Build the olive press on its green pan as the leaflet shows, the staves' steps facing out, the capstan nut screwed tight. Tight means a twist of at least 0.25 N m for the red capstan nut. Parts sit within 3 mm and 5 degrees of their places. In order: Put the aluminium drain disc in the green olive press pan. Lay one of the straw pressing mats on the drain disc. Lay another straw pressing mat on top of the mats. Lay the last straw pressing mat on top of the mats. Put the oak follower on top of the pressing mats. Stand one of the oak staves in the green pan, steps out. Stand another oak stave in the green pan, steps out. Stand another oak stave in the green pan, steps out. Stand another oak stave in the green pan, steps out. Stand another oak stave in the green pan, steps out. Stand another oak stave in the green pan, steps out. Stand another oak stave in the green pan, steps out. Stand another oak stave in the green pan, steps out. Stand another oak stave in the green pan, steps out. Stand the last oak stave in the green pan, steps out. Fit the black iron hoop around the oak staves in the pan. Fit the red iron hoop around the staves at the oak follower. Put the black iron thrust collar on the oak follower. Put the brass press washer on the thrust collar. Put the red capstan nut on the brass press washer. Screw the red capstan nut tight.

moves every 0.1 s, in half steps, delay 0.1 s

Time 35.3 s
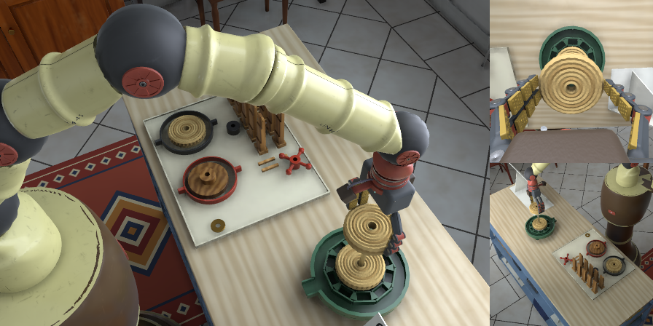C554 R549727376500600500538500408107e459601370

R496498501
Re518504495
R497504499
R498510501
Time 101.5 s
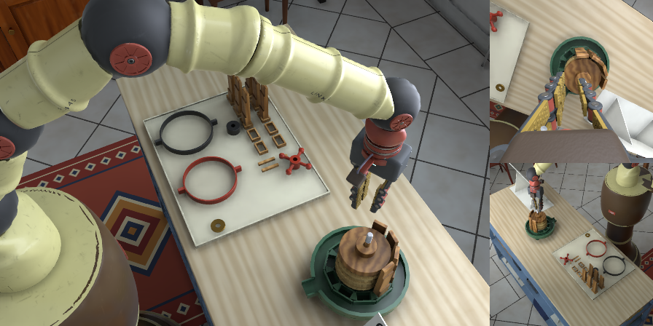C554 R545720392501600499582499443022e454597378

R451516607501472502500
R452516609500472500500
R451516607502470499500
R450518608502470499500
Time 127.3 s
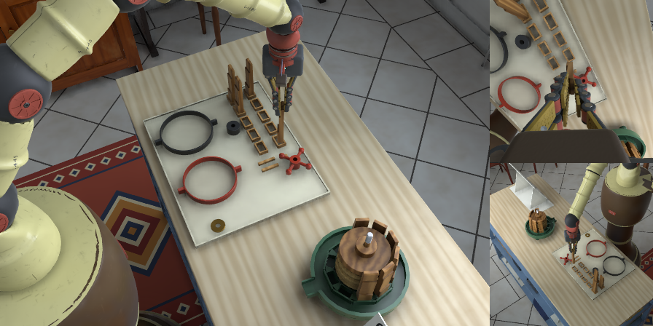C554 R512740462500600500599500483008e445607416

R544488372497542499500
R544490372497542499500
R544490372497542499500
R544488372499540498500
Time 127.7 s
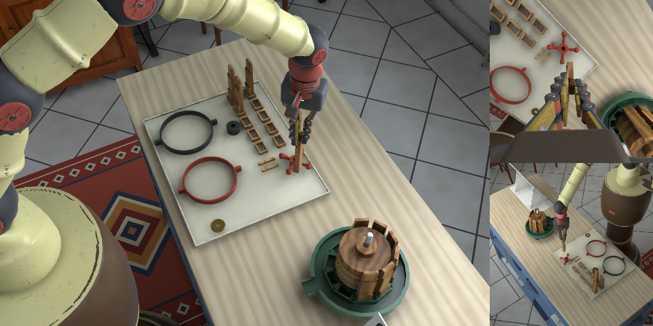C554 R522739435499600500589500455008e450602402

R544488372499540498500
R544488372497542499500
R544490375498542501500
R543490380497538499500
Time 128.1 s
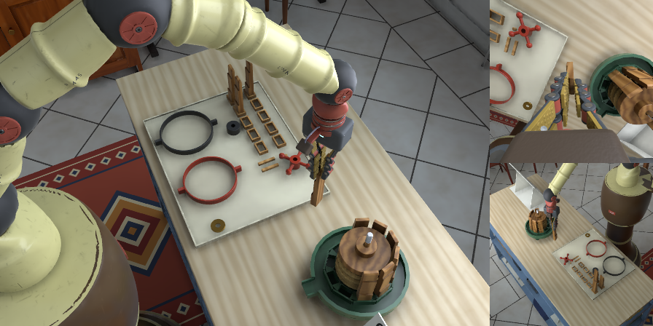C554 R532737409499600500572501431008e454600388

R537494396497532499500
R528498416499526498500
R521502438499516498500
R515506454499508498500
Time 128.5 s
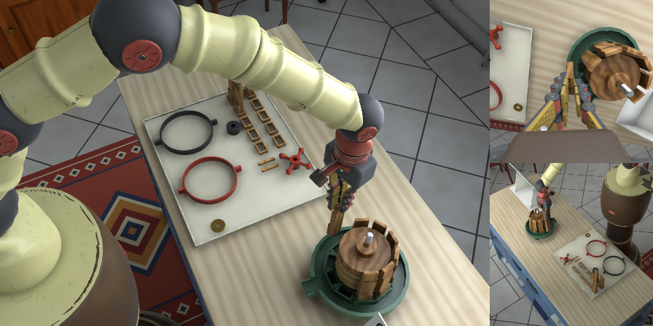C554 R538737392499600500560501420008e457601379

R508514473
R503518486
R498512494
Re518506495
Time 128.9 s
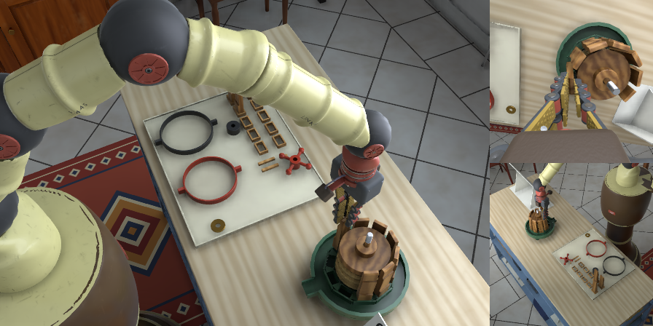C554 R539741389500600500559500420008e459603377

R496498501500502500500
hold
hold
R498496501
hold
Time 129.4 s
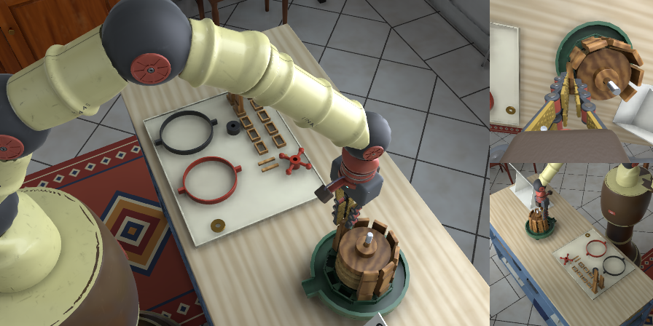C554 R539741389499600500559500419008e460603377

R497500499
R499504498
R499510498
R500516500499500498500
R497520499499500498514
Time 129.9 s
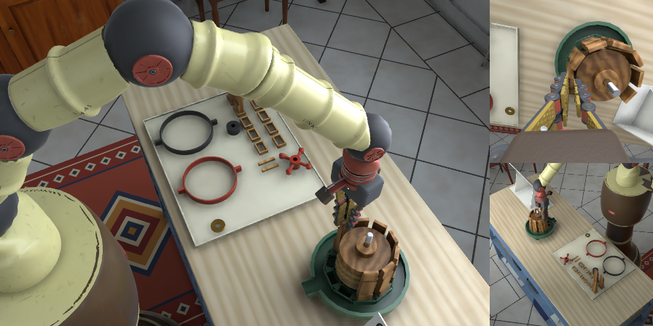C554 R540742389499600500559500419008e461605377

R496520501
R497514499
hold
hold
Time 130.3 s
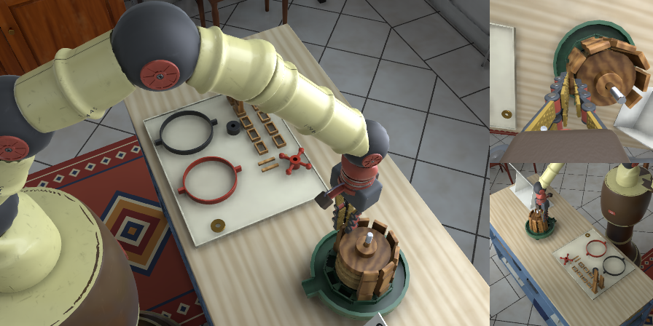C554 R540746389500600499559500419008e462606378

hold
hold
R497498502
hold
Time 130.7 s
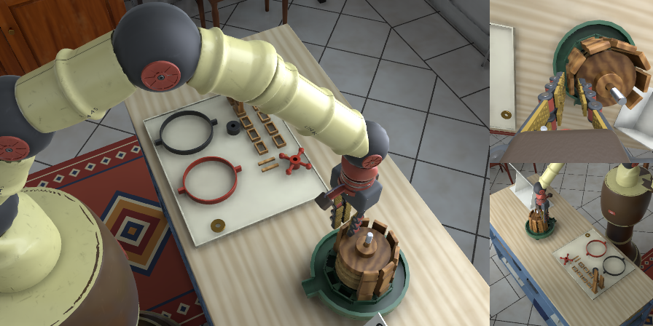C554 R540746389500600499559500419022e462606378

hold
hold
R497480499
R495462503500498500500
R486452522500496500500
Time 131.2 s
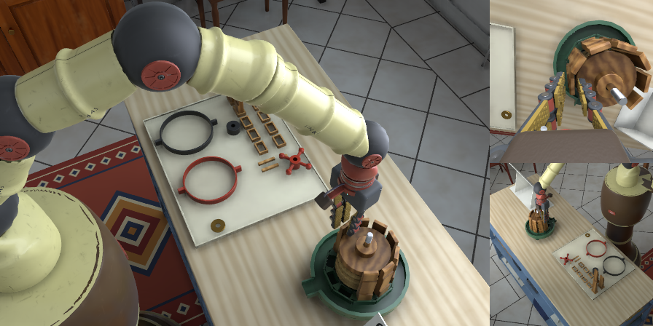C554 R540744389500600499559500419022e460604377

R472458548500492500500
R460470577500482500500
R451482595498472501500
R446492603498466501500
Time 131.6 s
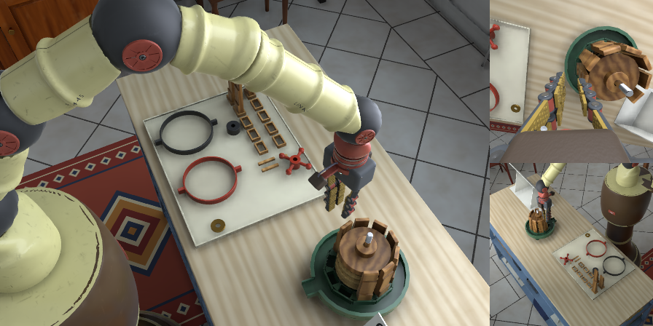C554 R534737400500600499566499425022e454599384

R446496603500464500500
R445500602503464501500
R448500602503466501500
R446502603501466502500
